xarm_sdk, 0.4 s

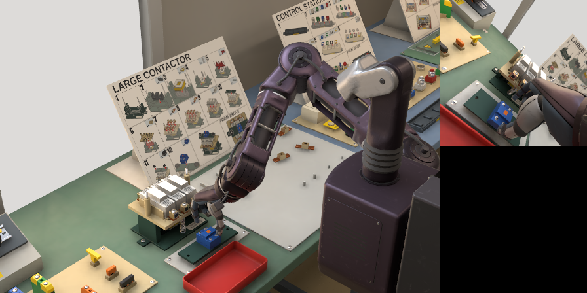R 415 51 64, 0 0 -100, 100 0 0, 35, tips 13 7 105, 13 73 106, 6 37 62, -8 33 55, -18 33 49. Base. Camera -394 896 979, 58 -63 -52, -74 -67 -1
arm.set_servo_cartesian([415.0, 51.4, 63.6, -179.9, 0.1, 89.9])
arm.set_gripper_position(372)
arm.move_thumb(12.7, 6.8, 104.5)
arm.move_index(12.7, 72.6, 105.5)
arm.move_middle(5.5, 36.8, 61.9)
arm.move_ring(-8.4, 33.5, 54.5)
arm.move_little(-17.8, 33.0, 49.5)
base.move(0.0, 0.0, 0.0)

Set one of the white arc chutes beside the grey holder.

arm.set_servo_cartesian([469.5, 37.3, 134.7, -179.9, 0.1, 89.9])
arm.set_gripper_position(409)
arm.move_thumb(12.7, 4.2, 104.5)
arm.move_index(12.8, 74.5, 105.6)
arm.move_middle(5.5, 36.9, 61.8)
arm.move_ring(-8.6, 33.6, 55.0)
arm.move_little(-17.3, 32.9, 50.0)
base.move(0.2, 0.1, 0.0)
